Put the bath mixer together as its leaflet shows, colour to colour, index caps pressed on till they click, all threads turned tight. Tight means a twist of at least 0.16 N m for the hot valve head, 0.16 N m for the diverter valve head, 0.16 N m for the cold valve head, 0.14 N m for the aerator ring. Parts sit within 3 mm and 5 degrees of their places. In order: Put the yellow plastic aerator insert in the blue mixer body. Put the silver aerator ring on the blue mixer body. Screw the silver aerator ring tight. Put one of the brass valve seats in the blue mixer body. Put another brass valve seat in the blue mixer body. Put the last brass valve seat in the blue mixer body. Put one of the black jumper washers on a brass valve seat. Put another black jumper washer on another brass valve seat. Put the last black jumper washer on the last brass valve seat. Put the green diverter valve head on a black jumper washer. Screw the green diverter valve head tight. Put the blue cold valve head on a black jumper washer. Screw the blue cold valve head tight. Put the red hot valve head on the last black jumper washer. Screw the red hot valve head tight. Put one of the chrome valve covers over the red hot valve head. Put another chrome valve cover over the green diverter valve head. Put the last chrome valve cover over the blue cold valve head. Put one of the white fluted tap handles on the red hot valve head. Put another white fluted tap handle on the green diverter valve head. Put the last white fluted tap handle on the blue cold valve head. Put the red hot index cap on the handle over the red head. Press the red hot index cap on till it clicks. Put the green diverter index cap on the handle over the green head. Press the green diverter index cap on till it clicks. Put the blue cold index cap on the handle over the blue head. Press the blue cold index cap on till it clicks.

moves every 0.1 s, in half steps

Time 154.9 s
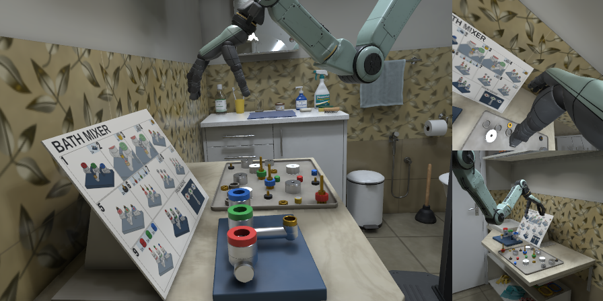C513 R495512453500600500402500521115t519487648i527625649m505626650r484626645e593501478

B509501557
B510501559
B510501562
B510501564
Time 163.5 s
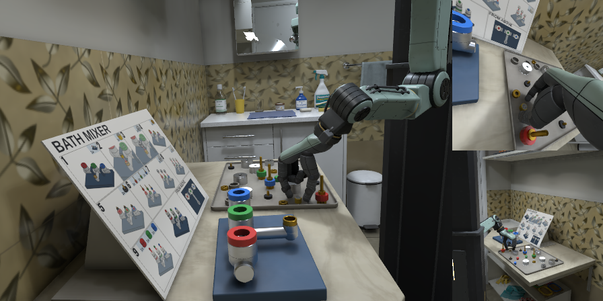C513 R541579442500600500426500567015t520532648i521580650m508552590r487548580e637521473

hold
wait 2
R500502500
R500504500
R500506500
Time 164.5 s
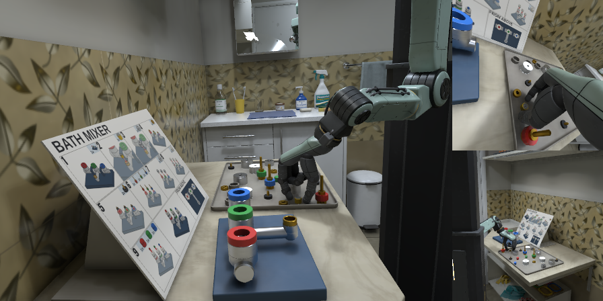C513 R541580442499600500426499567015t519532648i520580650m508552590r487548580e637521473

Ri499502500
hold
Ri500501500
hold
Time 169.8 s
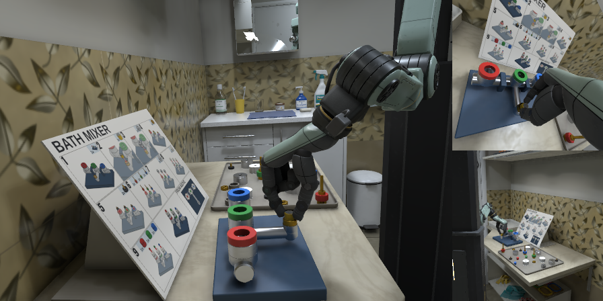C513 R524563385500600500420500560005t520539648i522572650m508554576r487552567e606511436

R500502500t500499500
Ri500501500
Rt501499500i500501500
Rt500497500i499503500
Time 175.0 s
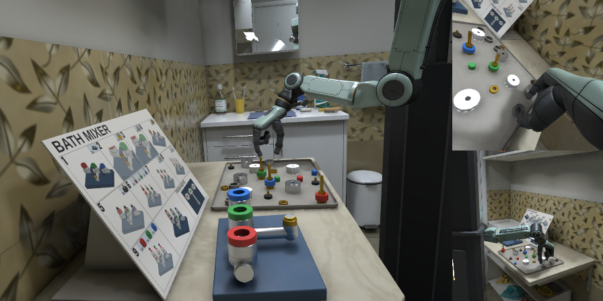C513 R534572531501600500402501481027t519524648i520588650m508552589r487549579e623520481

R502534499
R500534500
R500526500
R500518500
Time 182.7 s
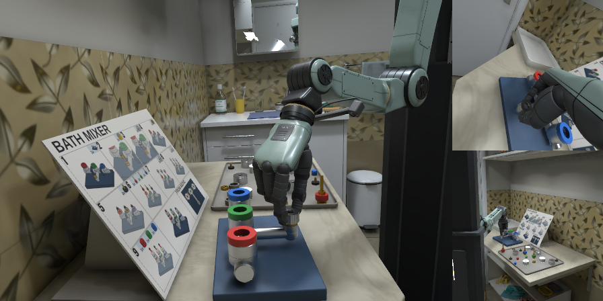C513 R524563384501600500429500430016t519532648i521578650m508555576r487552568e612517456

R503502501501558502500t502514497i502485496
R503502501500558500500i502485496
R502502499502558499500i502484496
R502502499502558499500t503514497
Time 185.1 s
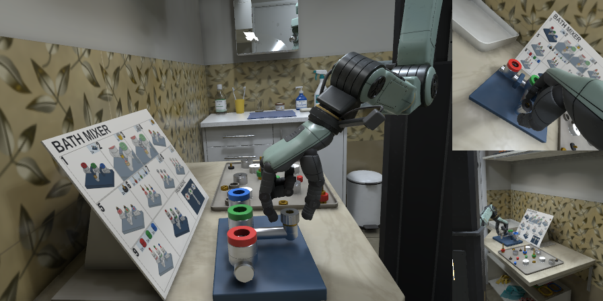C513 R525564384500600501400500502025t520526649i520587650m508552585r487550574e614517450

R500500500500438500500m500500503r500498505
R500500500497440499500m500500503
R500500500497442499500
R498500501498442501500m500501502r500500501
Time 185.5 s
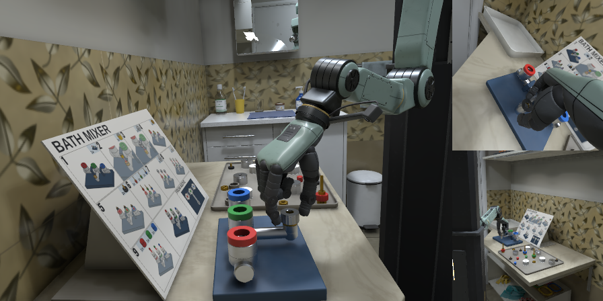C513 R525564384500600501410501456025t520526649i520587650m508552589r487548579e615518455

R498500501498442501500
R500500500499444498500
R500500500499442498500
R500500500500440500500
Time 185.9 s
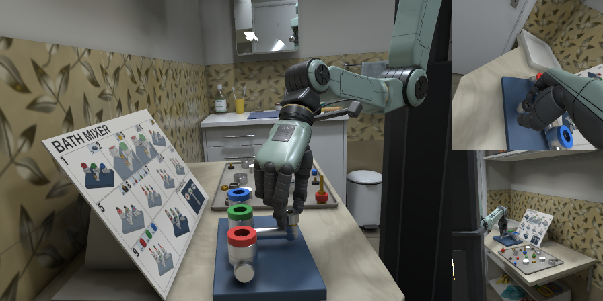C513 R525564384500600500443500418025t520526649i520587650m508553590r487548580e612517456

R500500500500440500500
R500500500499438498500
R500500500499434498500
R498500501499430498500
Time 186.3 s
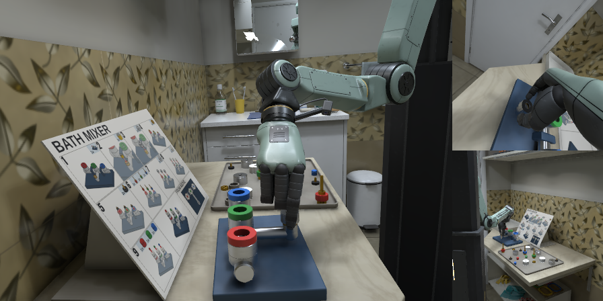C513 R525564384499600500489500401025t520526649i520587650m508553590r487548580e602514454

R498500501499424498500
R500500500502422499500i500498500
R500500500502422499500t500504500i501494500
R502500499501422497500t500505500i501493500
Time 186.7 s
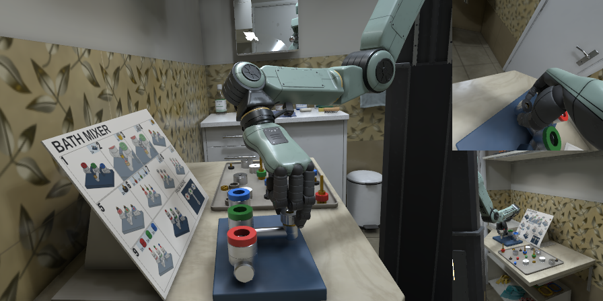C513 R525564384500600500547500411021t520528649i520583650m508553590r487548580e585505447

R502498499502432499500
R500498500502462499500t500504500
Rt500503499i500495499
Rt500508498i501489497m500500497r500500497
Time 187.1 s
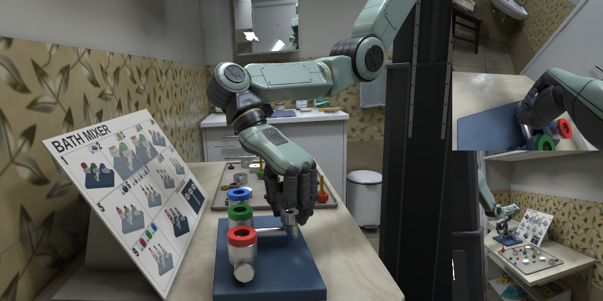C513 R525564384500600500567500425017t520530648i520580650m508553590r487548580e577498442

R502500499500500500500t501513497i502484496m500499496r500500496
Rt501514497m500500496
Rt501515497i502485496m500500496r500500496
R500500500500510500500t501514497i502486496m500500496
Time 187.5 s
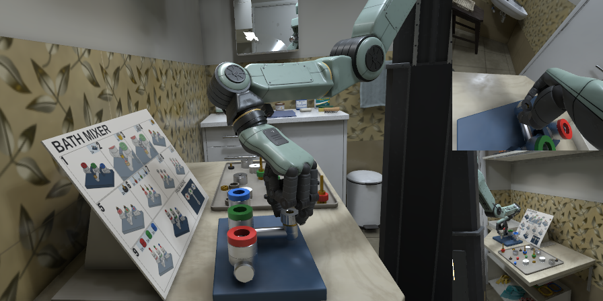C513 R525564384500600500567500426016t520531648i520578650m508553585r487548575e577498442

R500500500500542500500t501512497i502488497m500500496r500500497
R498500501500570500500t501511497i502489497m500500496r500501497
R501500502500580500500t501510498i501490498m500500496r500501497
R501500502500582500500m500500496r500501497
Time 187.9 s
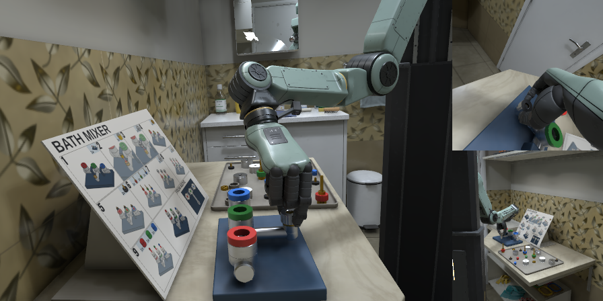C513 R525564384501600500520500402016t518531648i520579650m508553579r487549570e588507449

R500500500500578500500r500501497
R500500500501574502500t502508499i501491498m500501498
R501500502501572502500t502506499i501493498r500502499
R501500502499568503500t503505499i501494498m500501500
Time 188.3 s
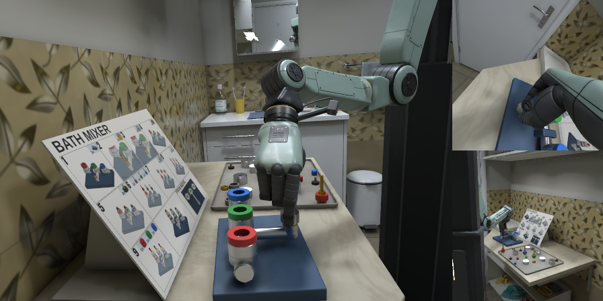C513 R525564384501600500464500407016t519531648i520579650m508554576r487551568e604515454

R501500502501562502500t502503500i500496499m500500502r500500502
R501500502501560502500t502504499i501495499m500499503r500499503
R501500502501560502500t501507499i501491498
R501502502501558502500t501508498i501490497m499500500r500500499
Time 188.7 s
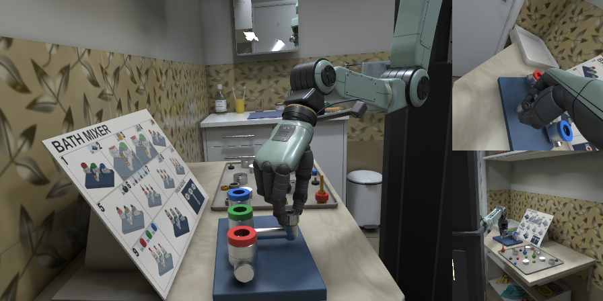C513 R525564384500600500426500433015t520531648i520579650m508553579r487550571e613518457

R501502502500556500500t501508498i501489497m500501498
R501500502502558499500r499501498
R503502501503558501500t502511498i502487497m500501498
R503502501503558501500t502512497i502485496r500501499
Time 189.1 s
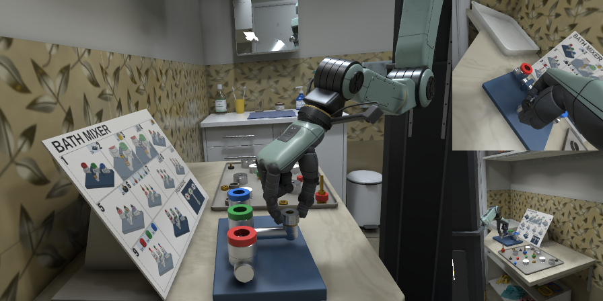C513 R525564384500600499404500471015t520532648i520579650m508554576r486551568e616518455

R503500501502560499500
R503502501502564499500i502486497r500500499
R503502501502566499500t501511498
R503500501502568499500
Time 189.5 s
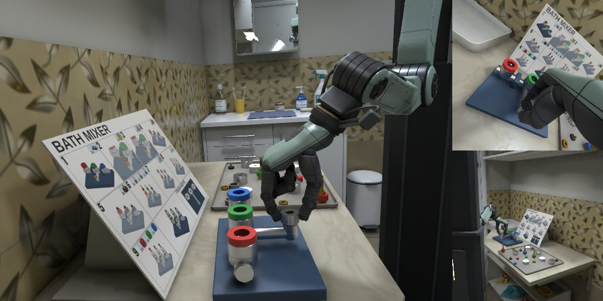C513 R525564384500600499402500519015t520532648i520579650m508554576r486552567e613516448

R502502499504574498500t501509498i502488497
R502502499504580498500t501506499i501490498
R503502501502582499500t501504499i501493498
R503502501502582499500t501503500i500494499m500499501r500500501
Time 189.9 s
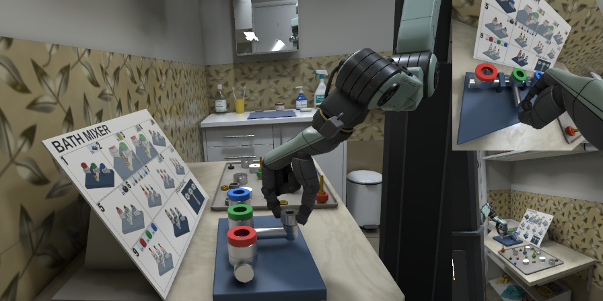C513 R524564384499600499425500566016t520532648i520579650m508554576r486552567e605510435

R504500498503576497500t501502500i501496499m500499502
R504500498503548497500t500501500i500499500m500500501
R502502499503514497500i500499500m500501499r500500499
R503502501501470497500t500499500i499500500
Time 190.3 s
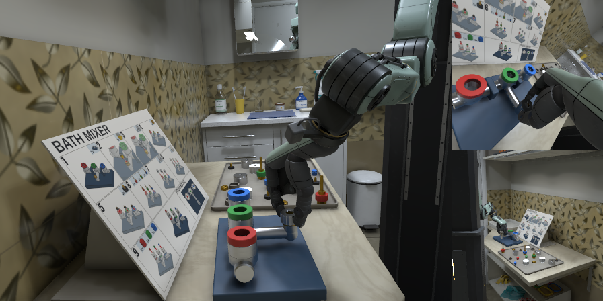C513 R524564384500600500451500587017t520531649i520581651m508554576r486552568e597503425

R503500501500434500500
R503500501500420500500t500498500i500501500
R500498500500418500500t500497500i500502500
R497500499498418501500t500495500i500506499m500499503r500499504
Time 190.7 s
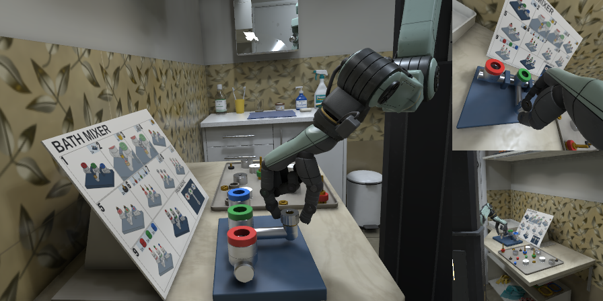C513 R525564384501600500410501544021t520529649i520583651m508554576r486552567e607512438

R500502500498424501500i500505499m500500507r500499506
R501500502499428503500t500498500i500502499m500500507r500499506
R500498500499432503500m500500507r500499506
R500500500498436501500m500499506r500499506
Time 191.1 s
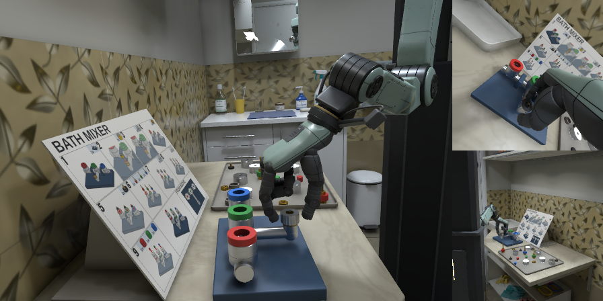C513 R525564384500600501400500491025t519526649i520587650m508553585r486550576e614517450

R500500500498440501500m500500503r500499505
R498500501498440501500m500500502
R498502501499442498500m500500502
R500500500499444498500
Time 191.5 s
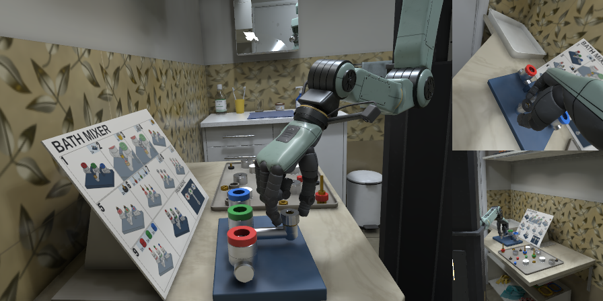C513 R525564384500600501415501448025t519526649i520587650m508553589r486549579e615518456

R500500500498442501500
R500500500498442501500
R498500501500442500500
R498500501499442498500
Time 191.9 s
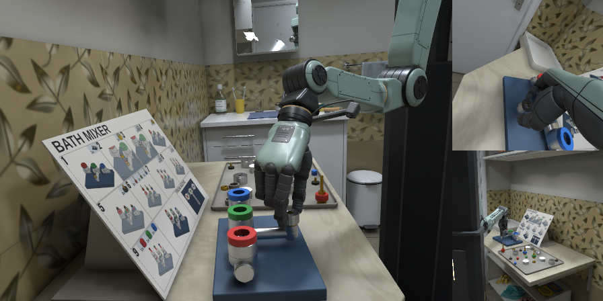C513 R525564384499600500441500419025t519526649i520587650m508553589r486549579e611517456

R500500500499440498500
R500500500500436500500
R500500500500434500500
R500500500501430497500
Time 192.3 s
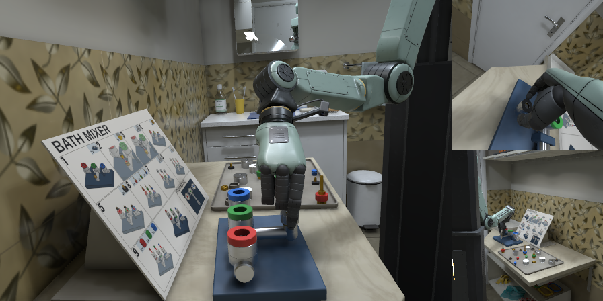C513 R525564384499600500493500400025t519526649i520587650m508553589r486549579e601514454

R500500500501426497500
R500500500500422500500t500502500
R500500500502422499500t500505500i500497500
R500498500502422499500t500505500
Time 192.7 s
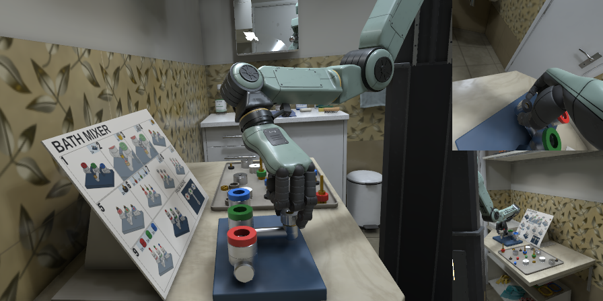C513 R525564384499600500550500413021t520529649i520585650m508553589r486549579e584505447

R500498500501440497500t500504500i500497500
R500500500501470497500t500499500i500497500
R503500501i500497501
Ri500497501
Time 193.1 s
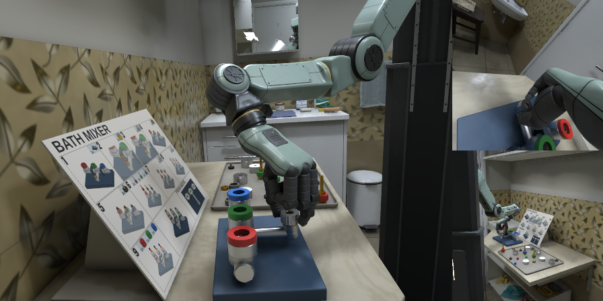C513 R525564384500600500567499426020t520529649i520582650m508553589r486549579e576498442

Rt500503500i500499500
Rt501510498i501493498m500500499r500500499
R499500498500520500500t501515497i502488497m500500496r500500496
R499500498500552500500t501518496i502486496
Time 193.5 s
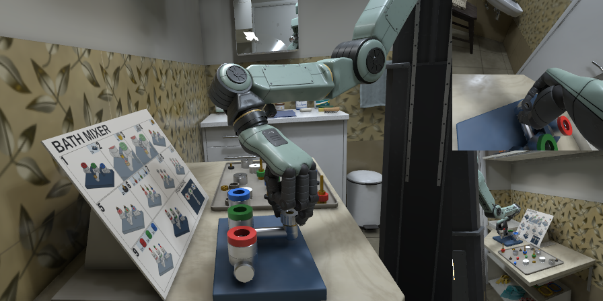C513 R525564384501600500558500418016t520531649i521579650m508553586r486549577e578499443

R500500500501574502500t501517496m500500496r500500497
R500500500501582502500m500500496r500500497
R500500500500582500500m500500496r500500497
R500500500498578501500m500500496r500501497
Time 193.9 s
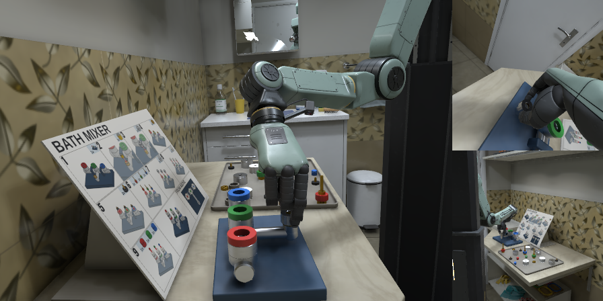C513 R525564384501600500500500400015t518532648i521579650m508553581r486549573e594511451

R500500500499572503500m500500496r500501497
R500500500501570502500
R500500500500566500500t503515497m500500497r500501497
R500500500500560500500
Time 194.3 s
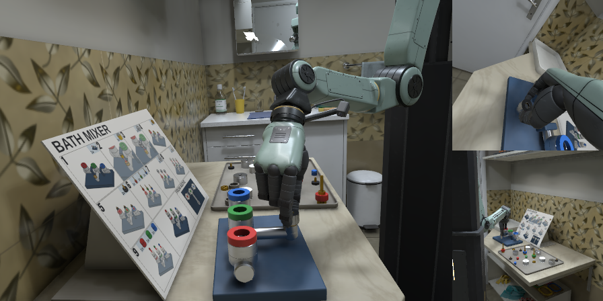C513 R525564384501600500455500411015t518532648i521579650m508553578r486550570e608516456

R500500500501558502500
R500500500501558502500i501488497m500501499r500501498
R500500500500558500500t503513497i501489498
R501500502500558500500i501490498
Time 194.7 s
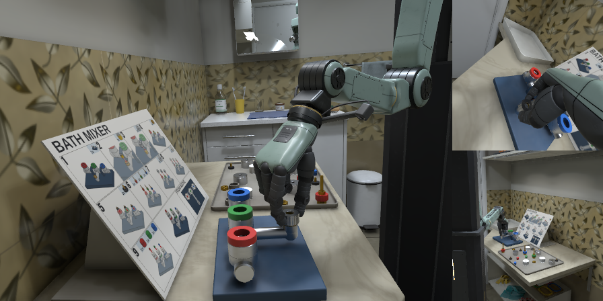C513 R525564384501600500421500439015t519532649i520580650m508554576r486552567e614518456

R500500500501558502500t502510498i501491498
R500500500501558502500t502508498i501492498
R500500500500558500500t501507498i501494498
R500500500500560500500t501506499i501494499
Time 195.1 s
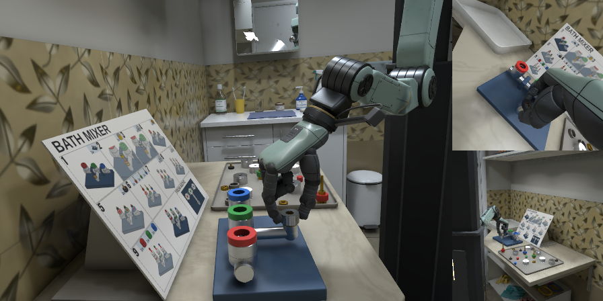C513 R525564384500600500402500480016t520532649i520580650m508554576r486552567e616518453

R500500500502564499500t501508498i501493498r500500501
R500500500502568499500t502513497i502488497m500500501
R500500500500570500500t502514497i502486497
R502500499500574500500t502515497i502486497m500500499
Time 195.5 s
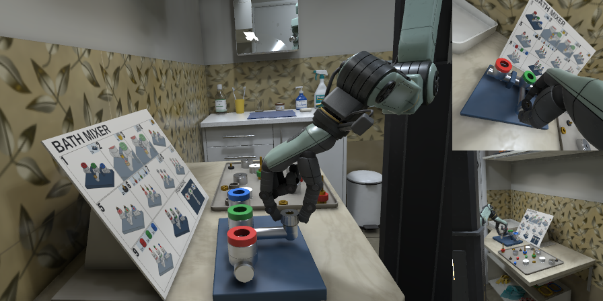C513 R525564384499600499407500538015t520533649i521580650m508554577r486552568e611515444

R502500499501578497500t502515496m500500499
R500502500501580497500t502513497i501488497r500500499
R500502500502582499500t502511497i501490497
R503500501502570499500t501506499i501494499
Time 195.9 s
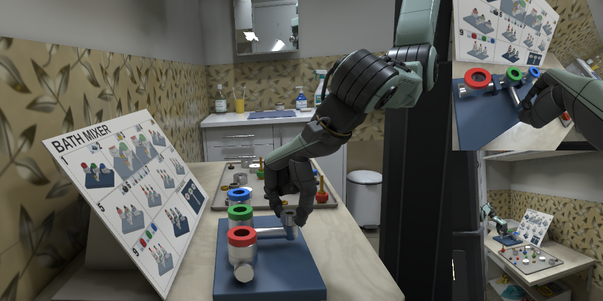C513 R525564384499600500446500584015t520533649i520581650m508554576r486552567e601506429

R501500502501538497500t500501500i500499500r500500501
R500500500499500498500t499500500i500500501
R500500500500458500500t500499500i500501500
R500500500500428500500
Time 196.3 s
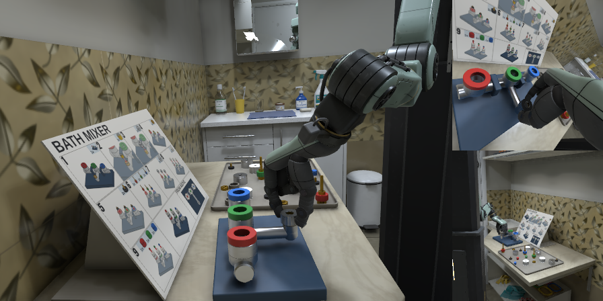C513 R525564384500600500443500582018t520531649i520582651m508554576r486552568e600505428

R501500502500418500500t500499500i500501500
R498500501498416501500t500496500i500504500
R498500501498418501500t500495500i499504500m500499506r500498504
R500498500498424501500m500499507r500499506
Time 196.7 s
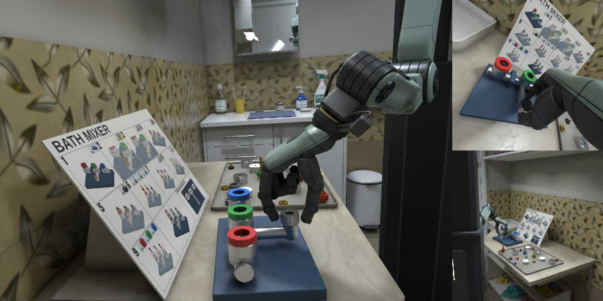C513 R525565384501600501403501526023t520527649i520586650m508553579r486550571e610514443

R500498500498428501500m500500507r500499506
R499498498499432503500m500500507r500499506
R499498498497438503500m500499506r500498505
R500500500498440501500r500499504
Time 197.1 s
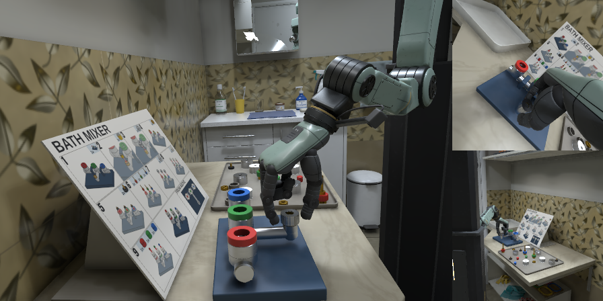C513 R525565384500600501403500476024t520526649i520587650m508552588r486549578e615517453

R498500501498440501500m499500502
R498498501497442499500
R500498500497442499500
R500498500498442501500m500500501
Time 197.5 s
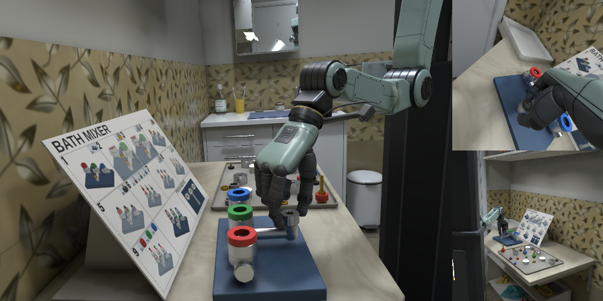C513 R525565384500600501423501436024t520526649i520587650m508552589r486549579e615518456

R498498501498442501500
R497498499500442500500
R500500500499442498500
R500500500499438498500
